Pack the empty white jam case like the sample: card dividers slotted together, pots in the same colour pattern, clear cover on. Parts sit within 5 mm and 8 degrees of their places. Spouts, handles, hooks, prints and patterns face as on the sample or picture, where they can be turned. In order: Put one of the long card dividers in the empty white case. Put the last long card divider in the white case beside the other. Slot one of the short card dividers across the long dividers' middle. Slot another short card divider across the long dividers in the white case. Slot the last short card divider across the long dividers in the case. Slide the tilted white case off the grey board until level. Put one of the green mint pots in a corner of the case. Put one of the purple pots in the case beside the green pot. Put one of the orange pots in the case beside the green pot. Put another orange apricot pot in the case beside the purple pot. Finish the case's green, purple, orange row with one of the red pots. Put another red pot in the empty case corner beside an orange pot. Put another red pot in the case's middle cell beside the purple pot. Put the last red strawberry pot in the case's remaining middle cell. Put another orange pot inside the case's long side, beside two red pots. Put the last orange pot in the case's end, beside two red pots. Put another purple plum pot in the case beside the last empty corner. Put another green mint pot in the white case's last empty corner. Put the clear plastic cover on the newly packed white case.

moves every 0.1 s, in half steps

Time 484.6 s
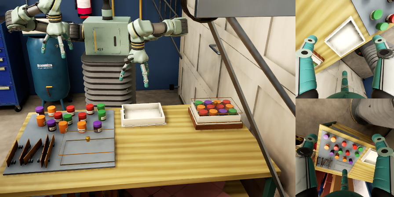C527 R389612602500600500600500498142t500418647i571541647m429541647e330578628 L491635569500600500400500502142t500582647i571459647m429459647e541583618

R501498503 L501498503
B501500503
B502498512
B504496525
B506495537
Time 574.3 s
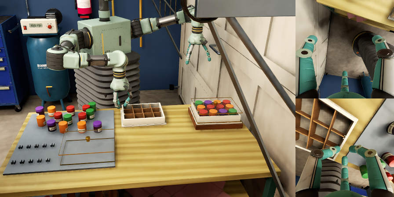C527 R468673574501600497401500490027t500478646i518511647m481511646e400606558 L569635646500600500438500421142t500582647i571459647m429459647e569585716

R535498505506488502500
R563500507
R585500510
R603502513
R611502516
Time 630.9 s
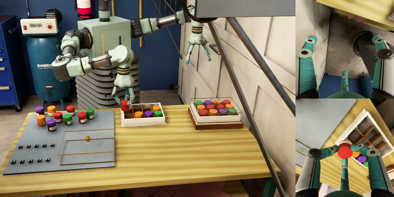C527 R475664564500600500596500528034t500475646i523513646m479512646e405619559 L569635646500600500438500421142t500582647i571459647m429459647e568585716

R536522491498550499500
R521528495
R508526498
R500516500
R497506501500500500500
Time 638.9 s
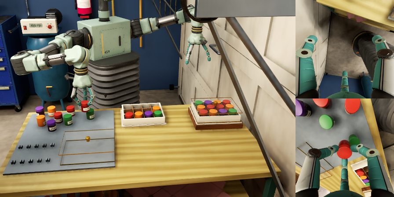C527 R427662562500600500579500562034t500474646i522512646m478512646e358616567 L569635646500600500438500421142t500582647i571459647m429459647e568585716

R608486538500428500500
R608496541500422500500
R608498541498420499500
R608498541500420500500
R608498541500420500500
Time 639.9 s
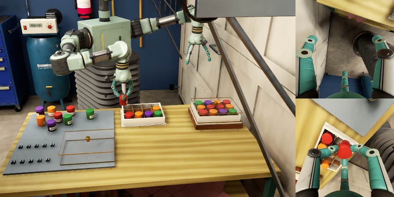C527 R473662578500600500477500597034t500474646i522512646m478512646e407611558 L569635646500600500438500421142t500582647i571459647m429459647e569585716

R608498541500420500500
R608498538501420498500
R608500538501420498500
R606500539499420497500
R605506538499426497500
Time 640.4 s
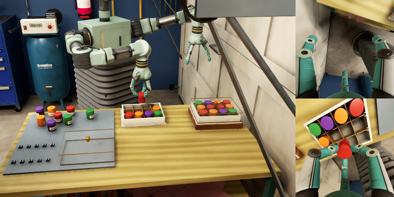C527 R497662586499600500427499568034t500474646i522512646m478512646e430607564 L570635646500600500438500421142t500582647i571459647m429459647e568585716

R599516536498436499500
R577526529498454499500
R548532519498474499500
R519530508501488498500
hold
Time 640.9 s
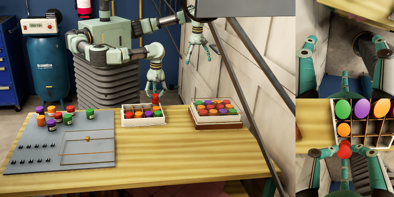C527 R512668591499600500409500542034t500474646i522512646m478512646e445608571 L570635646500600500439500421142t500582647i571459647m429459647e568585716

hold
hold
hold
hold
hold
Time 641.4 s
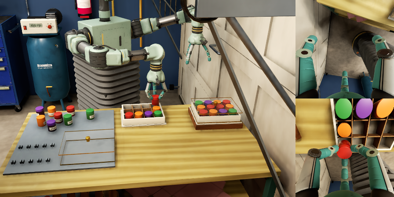C527 R512669592500600500409500541034t500474646i522512646m478512646e445609571 L570635646500600500438500421142t500582647i571459647m429459647e568585716

hold
R496496499
hold
R496496499
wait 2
R494502501
R494510501
R496520502
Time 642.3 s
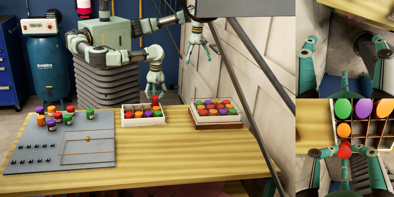C527 R512670591500600500409500541034t500474646i522512646m478512646e444609571 L570635646500600500438500421142t500582647i571459647m429459647e568585716

R496526502
R496532502
R497534501
R497530501
R497524501
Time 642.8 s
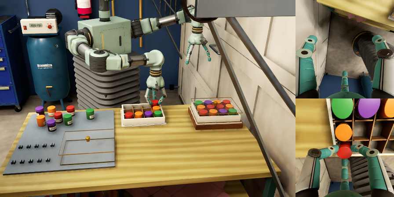C527 R512677592500600500409500541034t500474646i522512646m478512646e444614571 L570635646500600500438500421142t500582647i571459647m429459647e568585716

R497518501
R497510501
R497504501
hold
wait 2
R497498501t500505498i493496497m506496497
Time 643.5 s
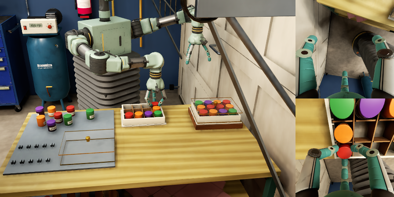C527 R512679592500600500409500541034t500474646i522512646m478512646e444616571 L570635646500600500438500421142t500582647i571459647m429459647e568585716

R497500501t500499500i499500500m501500500
Rt500498500i501501500m499501500
Rt500498500i502501500m498501500
Rt500497500i503501500m498502500
Rt500498500i502501500m498501500
Rt500499500i503502500m498501500
hold
Rm499501500
hold
R497496501i501501500
R497494501
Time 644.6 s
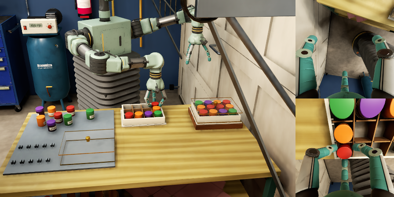C527 R512680592500600500409500541044t500470646i527515647m474515647e444616571 L570635646500600500438500421142t500582647i571459647m429459647e568585716

R497482501
R496464499
R476450496t500498500i501501500m498501500
R444446486498496499500
R408456478500490500500t500498500m498501500
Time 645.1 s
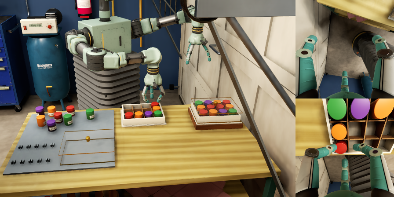C527 R507672590500600500409500540048t500468646i528516647m472516647e441611569 L570635646500600500438500421142t500582647i571459647m429459647e568585716

R384472471500486500500m499501500
R371486469500482500500
R366492466500482500500
R365494467500480500500
R365496467501482503500
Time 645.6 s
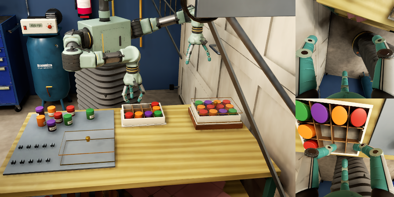C527 R483670584501600500405501530049t500468646i528516647m472516647e416608560 L569635646500600500438500421142t500582647i571459647m429459647e568585716

R365498467501480503500
R365498467502482501500
R365496467500480500500
R365496467500482500500
R366496468499480502500
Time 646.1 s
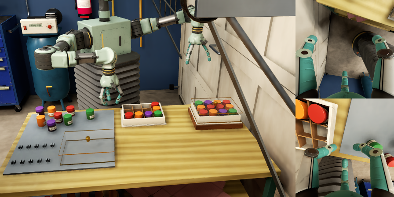C527 R455669577501600500401501516049t500468646i528516647m472516647e387607558 L569635646500600500438500421142t500582647i571459647m429459647e569585716

R366498468502482501500
R367496467502482501500
R367496467500482500500
R366496468499480502500
R366498468499480502500
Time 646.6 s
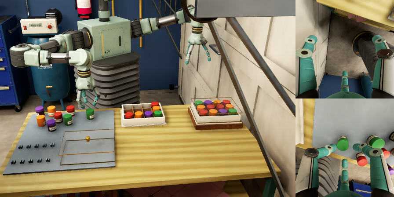C527 R424669569501600500400501501049t500468646i528516647m472516647e356607568 L569635646500600500438500421142t500582647i571459647m429459647e569585716

R366498468499480502500
R366498468500482500500
R371500469500482500500
R380504470499482502500
R402510476499482502500
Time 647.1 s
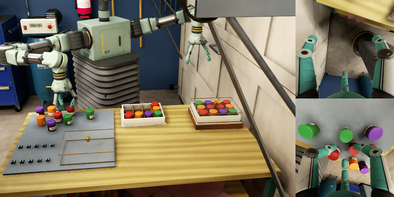C527 R397670562501600500401501488049t500468646i528516647m472516647e332610585 L569635646500600500439500421142t500582647i571459647m429459647e569585716

R431518484499484502500
R460518492499488502500
R482512498
R494504501
hold
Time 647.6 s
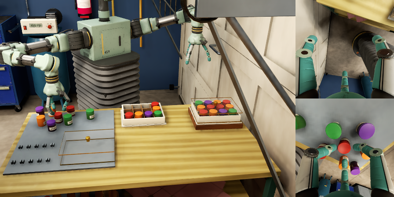C527 R390673560500600500402500481049t500468646i528516647m472516647e326612591 L569635646500600500438500421142t500582647i571459647m429459647e569585716

R499498502500500500500
hold
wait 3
R502496504
R504496505
hold
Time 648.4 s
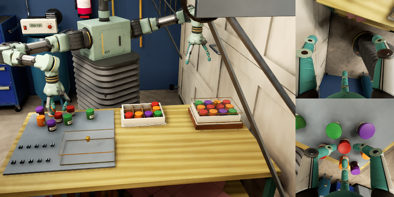C527 R390673561500600500402500481049t500468646i528516647m472516647e326612591 L569635646500600500438500421142t500582647i571459647m429459647e569585716

hold
hold
R501506503
R501514503
R501524503
R499526502t500503500i496498500m504498500
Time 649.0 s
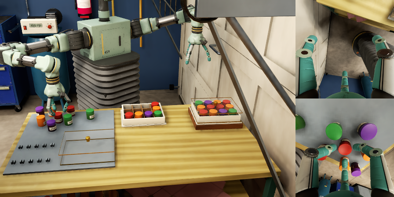C527 R390675561500600500402500481049t500468646i528516647m472516647e327612591 L569635646500600500438500421142t500582647i571459647m429459647e569585716

R499522502t500504500
R499516502t500504500i496497500m504497500
Rt500504500i496497500m504497500
Rt500504500i496497500m504497500
Rt500504500i496498500m504498500
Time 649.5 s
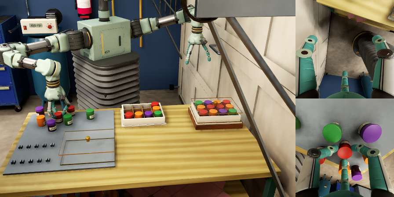C527 R390679561500600500402500481037t500473646i523513647m477513647e327612591 L569635646500600500438500421142t500582647i571459647m429459647e569585716

R501498503t500501500i497499499m503499499
Rt500505498i492496497m508496497
Rt500509496i487493494m513493494
Rt500510496i486492493m514492493
hold
R499486502
R501468503
R508444503500508500500i487493494
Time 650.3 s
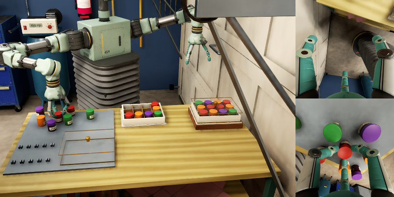C527 R390678561500600500402500481034t500475646i522512646m478512646e327612591 L569635646500600500438500421142t500582647i571459647m429459647e569585716

R520422506500524500500
R542418510500542500500
R569430513500560500500
R589452515500572500500
R600472518500578500500
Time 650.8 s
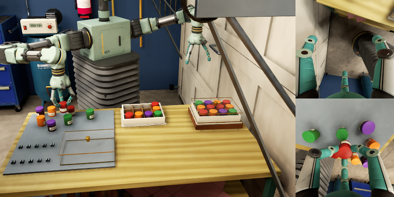C527 R398665562500600500400500507034t500475646i522512646m478512646e333609584 L569635646500600500438500421142t500582647i571459647m429459647e569585716

R604486518500580500500e588478429
R606494522500582500500e594478431
R607496521500582500500
R607496521500582500500
R607496521501582498500
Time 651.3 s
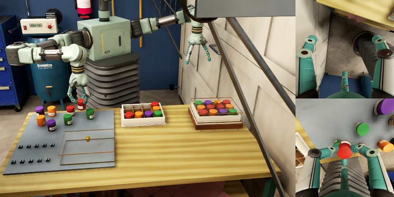C527 R420663565499600500420500560034t500475646i522512646m478512646e353606569 L569635646500600500438500421142t500582647i571459647m429459647e568585716

R607496521499582497500
R606498519498582499500
R606496519500582500500
R606496519500582500500i488492494m514494494
R606496519500580500500
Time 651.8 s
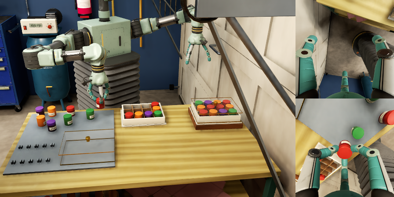C527 R445662569499600500473500596034t500475646i522512646m478512646e376607560 L569635646500600500438500421142t500582647i571459647m429459647e568585716

R606498519498580499500
R606496519499580497500
R606498519499582497500
R606496519501582498500
R606496519500582500500
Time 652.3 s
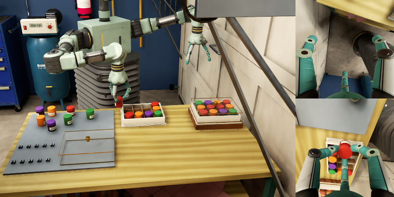C527 R468662573500600500531500595034t500475646i522512646m479512646e400611558 L569635646500600500438500421142t500582647i571459647m429459647e569585716

R606496519500580500500i486493494m512493494
R606498519498580499500
R606500519498580499500
R603504520498576499500
R600512518498566499500
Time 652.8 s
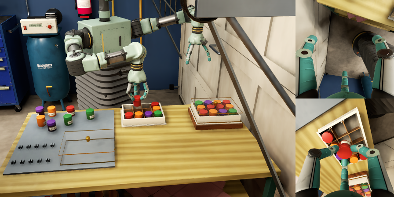C527 R491663576500600500578500562034t500475646i522512646m478512646e423614562 L570635646500600500438500421142t500582647i571459647m429459647e568585716

R577522515501548498500
R548532509
R521528505
R504518501498502499500
hold
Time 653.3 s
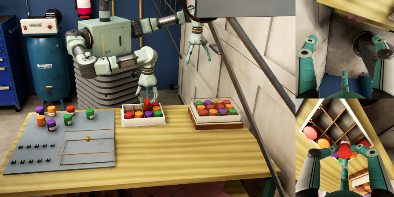C527 R502668578500600501590500544034t500475646i522512646m478512646e433619566 L570635646500600500438500421142t500582647i571459647m429459647e568585716

hold
hold
hold
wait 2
R493496500
hold
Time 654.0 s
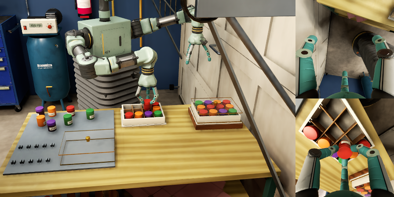C527 R502669578500600500590500544034t500475646i522512646m478512646e433619566 L570635646500600500438500421142t500582647i571459647m429459647e569585716

hold
R497498501
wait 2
R497502501
R497508501
R497518501
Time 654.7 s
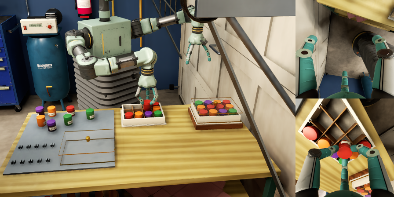C527 R502670578500600500590500544034t500475646i522512646m478512646e433619566 L570635646500600500438500421142t500582647i571459647m429459647e569585716

R497526501
R497532501
R498534499
R497532501
R497526501
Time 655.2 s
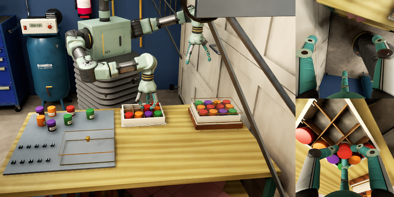C527 R502677578500600500590500544034t500475646i522512646m478512646e432624566 L570635646500600500438500421142t500582647i571459647m429459647e568585716

R497516501
R497510501
hold
hold
hold
Rt500510496m512493495
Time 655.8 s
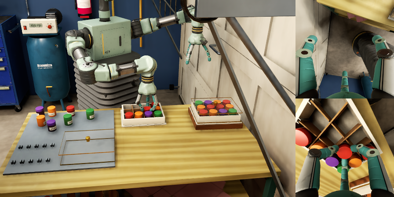C527 R502680578500600500590500544034t500475646i522512646m478512646e432626566 L570635646500600500438500421142t500582647i571459647m429459647e568585716

hold
hold
R497498501t500505498i493496497m506497498
Rt500499500i500499500m501500500
R497500501t500498500i501501500m499501500
Rt500497500i502501500m498501500
